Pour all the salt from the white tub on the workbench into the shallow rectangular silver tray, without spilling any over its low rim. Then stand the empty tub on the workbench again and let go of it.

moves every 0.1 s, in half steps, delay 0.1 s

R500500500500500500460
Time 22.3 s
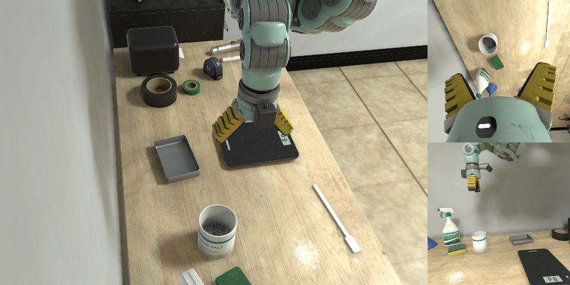C546 R525636387499600500598501521087e522590427

R494506498494502500460
R486512497486506501460e510522523
R469524494470512500500e521546545
R455534487454520499460e536566559
R443542484444524500463e549572567
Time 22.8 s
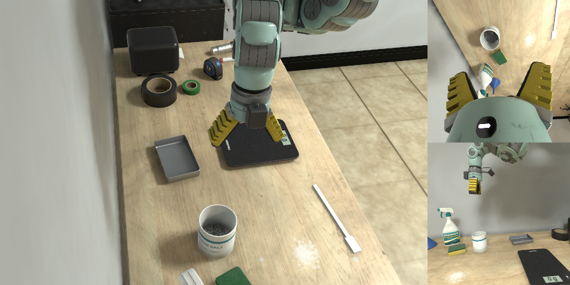C546 R519640386499598481599503513074e526598435

R439544484438526503500e559576560
R435546487438528503500e556572550
R437544489440526504500
R445538492450524504500
R460528497462518505500
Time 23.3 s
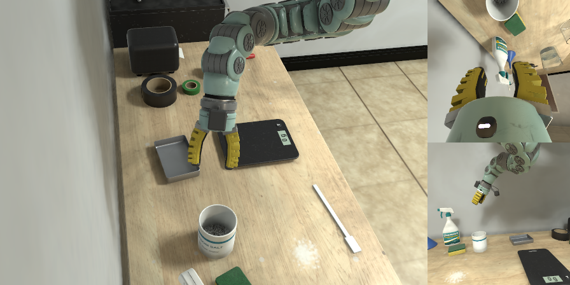C546 R504651382491578438599504489045e537615445

R478516498476512504500
hold
R496500498
hold
hold
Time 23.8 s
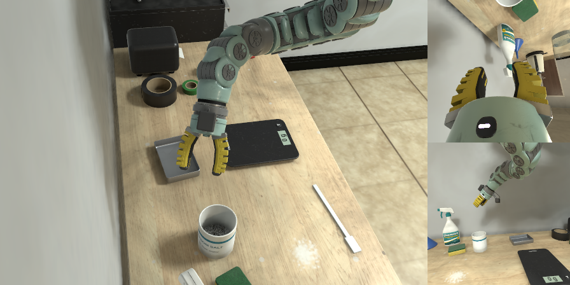C546 R501653381486571431599504484045e539618446

hold
R500508500e500508500
R500522500e500520500
R502536500e500536500
R500548500e500546500
R500558500e502554498
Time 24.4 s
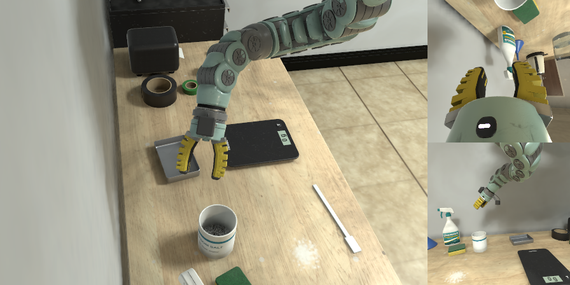C546 R501660381486571431599504484045e539625446

R500556500e502552498
R500548500e500548500
R500546500e500546500
R500546500e500546500
R500544500e500544500
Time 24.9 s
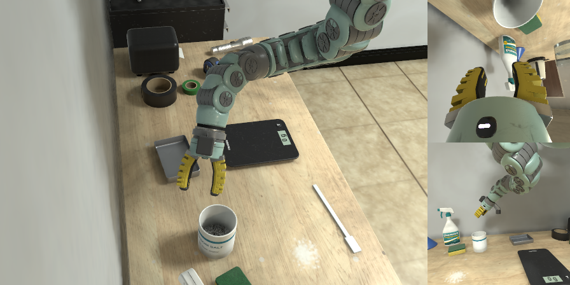C546 R501672381486571431599504484045e540637445

R500544500e500544500
R500542500e500544500
R500542500e500544500
R500542500e498542500
R500536500e498540502
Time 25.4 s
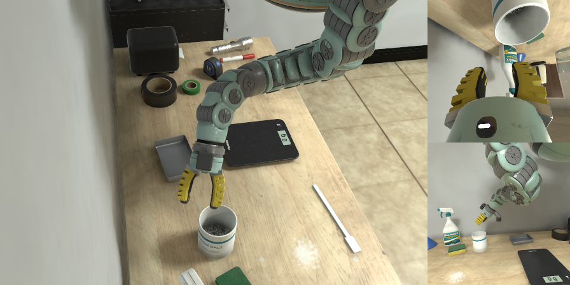C546 R501683381486571431599504484045e540648446

R500524500e498532502
hold
hold
R500502500
hold
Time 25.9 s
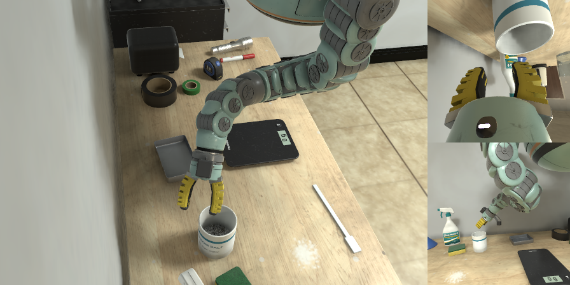C546 R501687381486571431599504484045e539652446

hold
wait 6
R500508498
R502520496
R502536494
R502548496
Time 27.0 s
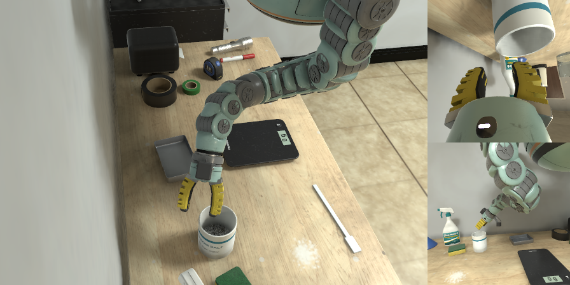C546 R501690381486571431599504484045e540654445

R502552500
R502548504
R502534502
R500522502
R500510500
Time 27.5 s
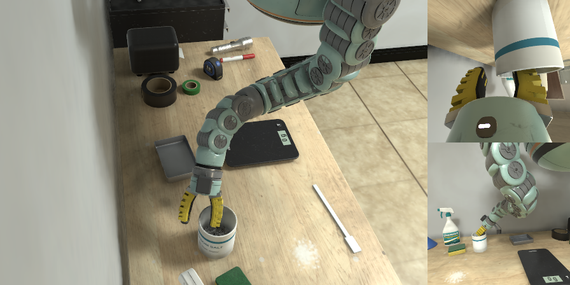C546 R501701380486570430599503484045e541659442

R500504500
hold
R500500500500500500460
R500500500500500500460
R500500500500500500460
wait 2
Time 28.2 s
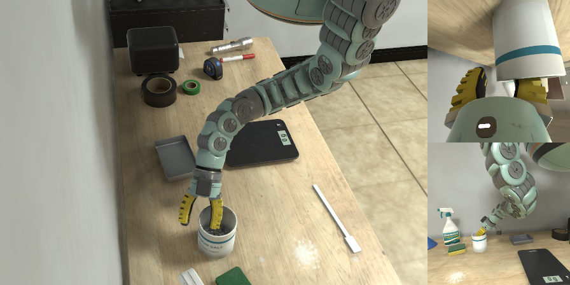C546 R501702380486570430599504484044e541659442

R500500500500500500460
R500500500500500500466
hold
hold
hold
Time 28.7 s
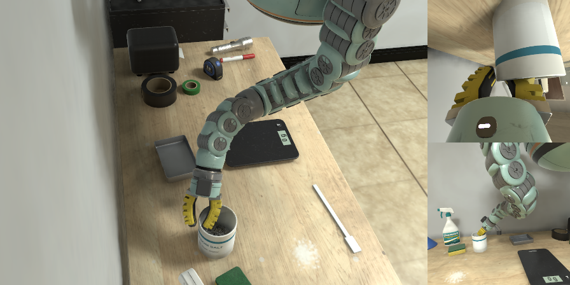C546 R501702380486571430599504484006e541659442

hold
hold
hold
hold
hold
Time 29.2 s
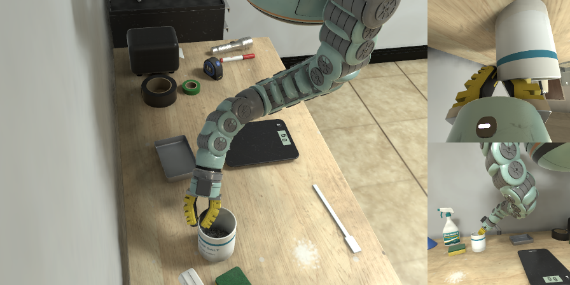C546 R501702380486571431599504484001e541659442

hold
R502488500
R500472500502500500500
R494448506504500504500
R486434521511500507500
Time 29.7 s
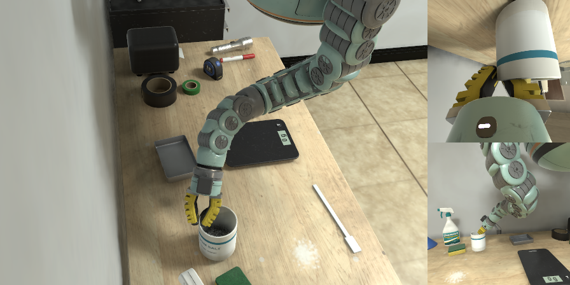C546 R502698380486571432599505484001e541656444

R475436546523500516500
R467450569534498522500
R460466585538498527500e502466526
R455476594538500527500e510482521
R453484596538500529500e511488519
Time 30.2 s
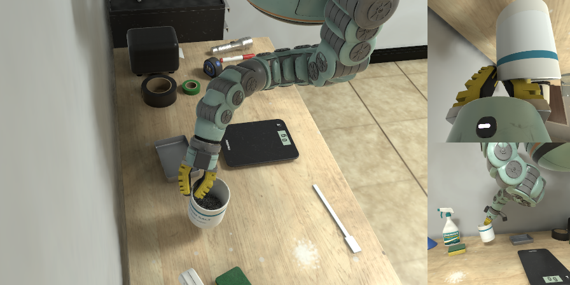C546 R495685396472583451596525488001e540645451

R455488596540500529500e511486519
R457492595540500529500e515496515
R457496593540500529500e517500513
R459500591540500529500e521512507
R461504591540500529500e523514506
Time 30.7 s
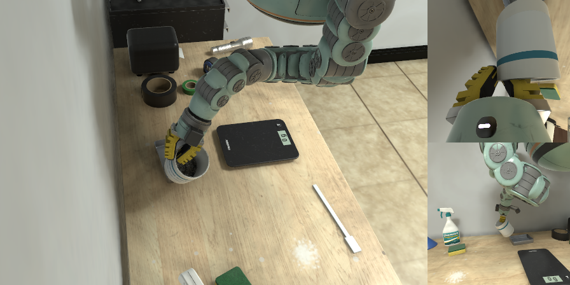C546 R483683422448584483585553503001e543645455

R462508589540500529500e522518504
R462510587540500529500e519514507
R468514579538500525500e518520503
R473514568534500524500e516520501
R480510550525500518500e512516501
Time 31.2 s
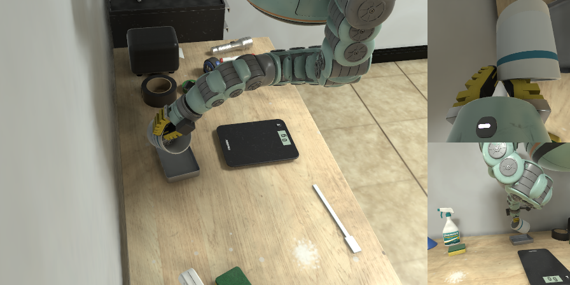C546 R474686441432573506573566521001e548649456

R485508535517500513500
R491502517509500507500
hold
hold
hold
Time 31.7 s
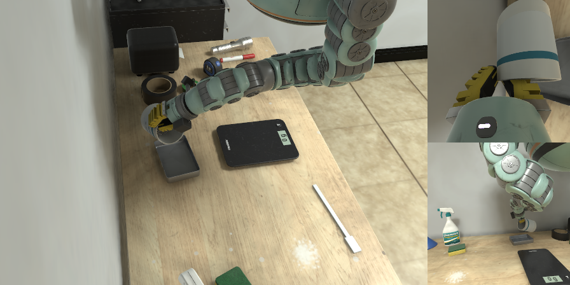C546 R472687447426566514567569528001e549650456

hold
hold
hold
hold
hold
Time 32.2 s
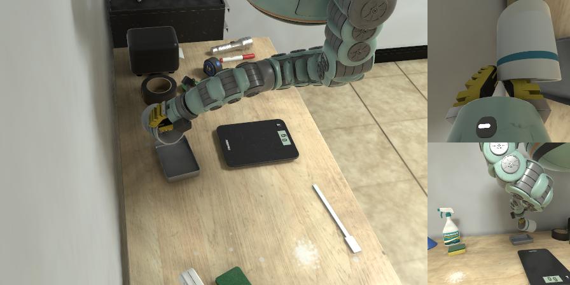C546 R472687447427566514567569527001e549650456

hold
hold
hold
hold
hold
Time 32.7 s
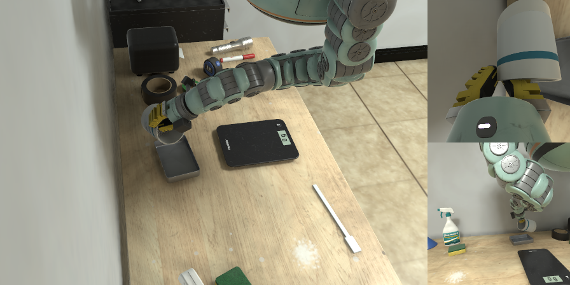C546 R472687447427567514567569527001e549650456

hold
hold
hold
hold
hold
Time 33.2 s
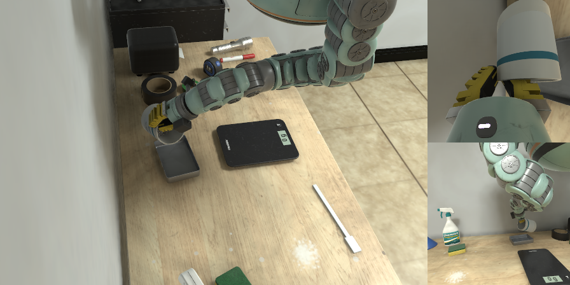C546 R472687447427566514567569527001e549650456

hold
R500504500506500506500
R502508498515500509500
R504514494521498514500
R505518492528496520500
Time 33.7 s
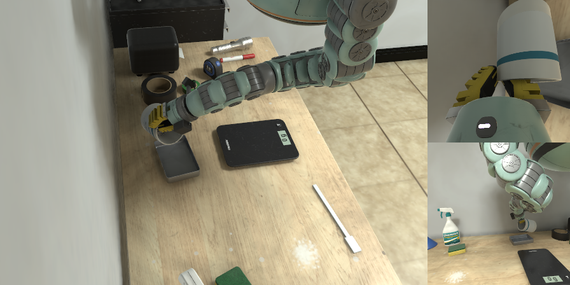C546 R472689447424563518565570532001e551654454

R507524491532496524500
R509522489534496526500
R509518489534498524500
R509512487532498522500
R507506485527498518500
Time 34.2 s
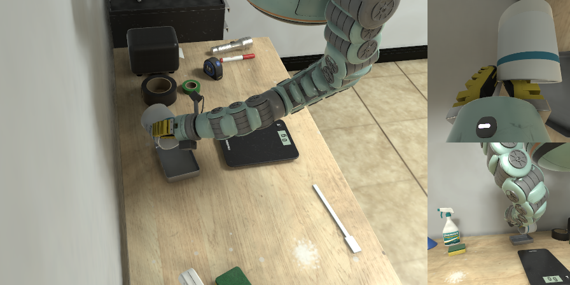C546 R474694444413540530550570552001e557665444

R507504489523498516500
R505500492519498513500
R506498494515500511500
R506498494513500509500
R504498494511500509500
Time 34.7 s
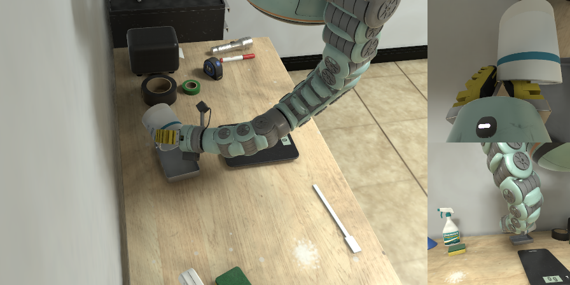C546 R476695442409524534541566563001e559669441

R504500496511500507500
R502500496510500505500
R502500498508500505500
R500500502506500506500
R499500508506500506500
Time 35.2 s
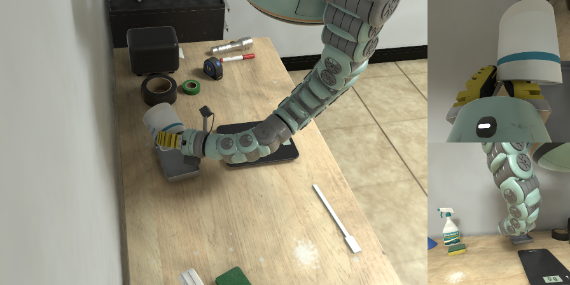C546 R476695441408516536537563568001e559670440

R497500512508500505500
R495500516508502503500
R495500518506502504500
R493500517506500504500
R495500514506500506500
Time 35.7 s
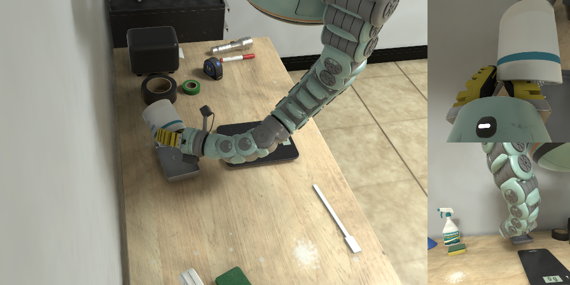C546 R476696444408510537535560572001e557671442

R497500512508500505500
R498500506506500504500
R500500500506500504500
R501500492506500506500
R505502488508500505500
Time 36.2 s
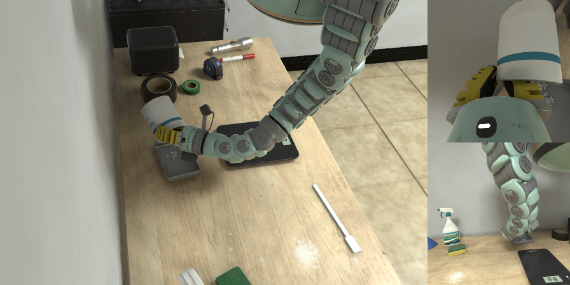C546 R475696446407504537533557575001e556671441

R509502483508500505500
R510502479506500504500
R510502475506500504500
R508500475506500506500
R508500475506500506500
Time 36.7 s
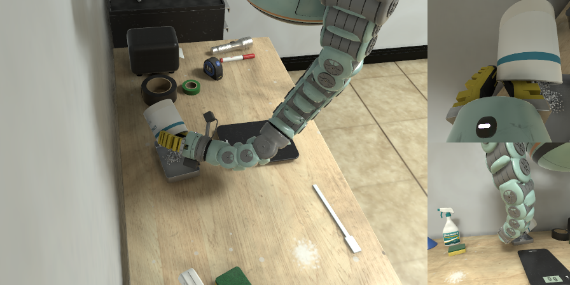C546 R477696441407499537531554578001e556673437

R510502479506500506500
R509502481508500503500
R505500488508500505500
R503498492508500505500
R504500494509500507500
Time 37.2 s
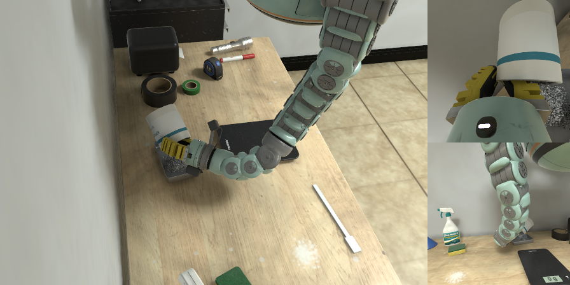C546 R480697436407492537528550582001e556674433

R504502494509500507500
R504502494509500507500
R504502496508502505500
hold
R500500496
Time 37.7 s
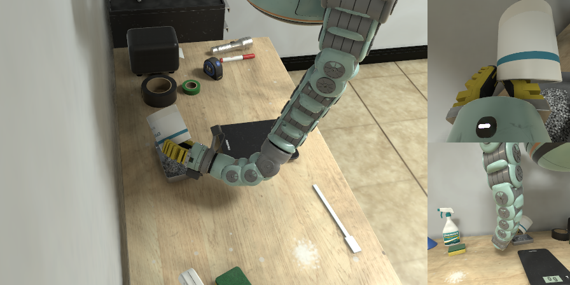C546 R481697435408484536525545585001e555676428

R500500500500500500500
hold
hold
hold
hold
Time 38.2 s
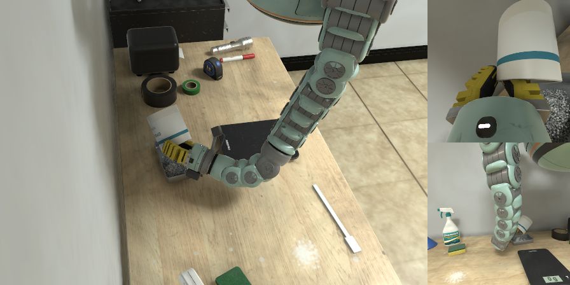C546 R481697435408484536525546585001e555676428

hold
hold
R496498504492500495500
R493494509483500487500
R491492517475500482500e519486543
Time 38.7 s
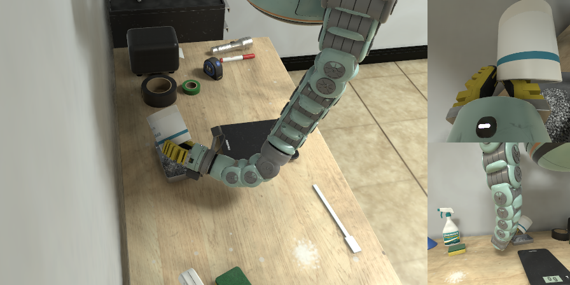C546 R480697435408487537527548583001e556675432

R489492519470498478500
R486490521466498474500
R484494525460498469500
R484494525453498465500
R487490515456498469500e507476516
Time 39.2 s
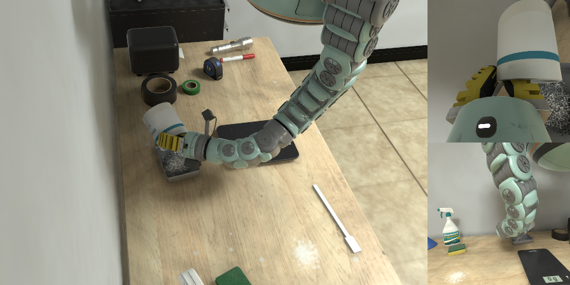C546 R476695441409520536540563566001e559669440

R490486507460498473500e497474518
R496484498462500475500
R501480486460500473500
R508476471458500471500
R515474457453500467500
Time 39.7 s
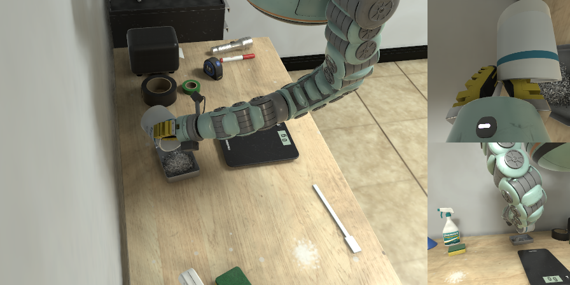C546 R475690441417552522556572542001e556660447

R522474444449502464500e472466504
R527476428447502460500e473480486
R530478416445500460500
R535484407445500460500
R541490399445500460500
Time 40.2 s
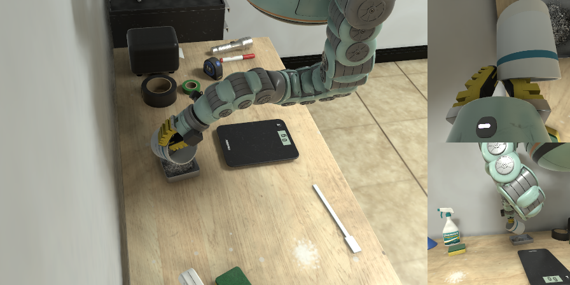C546 R482684424438578492577562512001e550655444

R544498392445500460500
R548506388445500460500
R552514386447500462500
R552518384451502463500
R550534392455502465500
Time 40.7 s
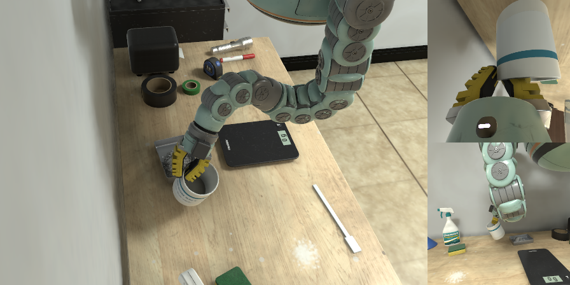C546 R494685397465582454593534491001e549659431

R545554404460500469500
R533564435472500478500
R518562471487502489500
R506550496
R502534502
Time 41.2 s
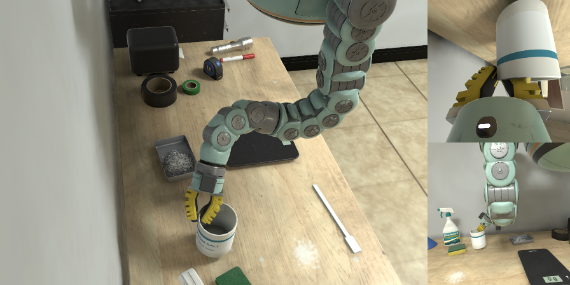C546 R501698380480573435598513485001e552665426

R502520500
hold
R500502500500500500500
hold
hold
R500502500500500500538
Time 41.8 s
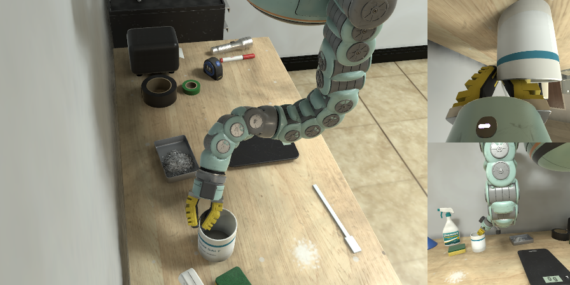C546 R501701380480573435598513484001e552665426

hold
hold
hold
R500500500
hold
hold
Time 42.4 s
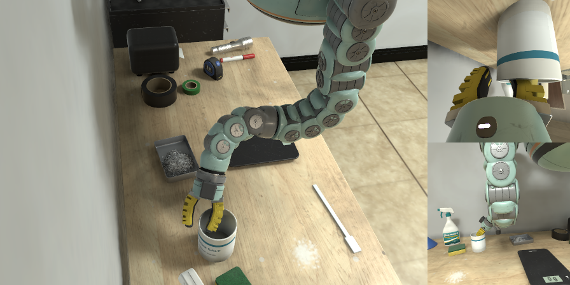C546 R501702380480573435598513485043e552666426

hold
R500496500
R500484500
R500466502e499490490
R500444504
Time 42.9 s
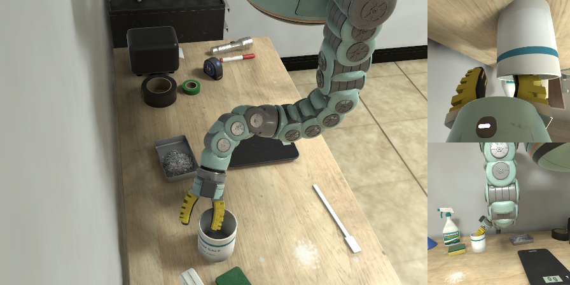C546 R501698380480573435598513484045e552665425

R503430508
R503424516
R504428522e485478519
R504444522e484482531
R503464518e486488531
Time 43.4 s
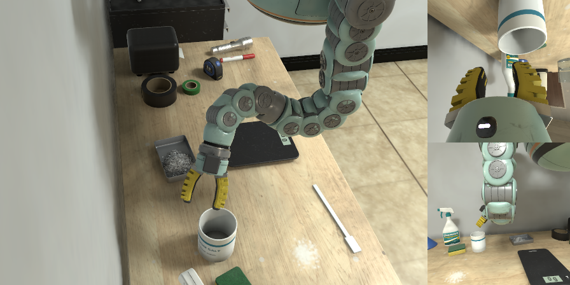C546 R503681385479573435598514484045e551659428

R503482510
hold
hold
hold
hold
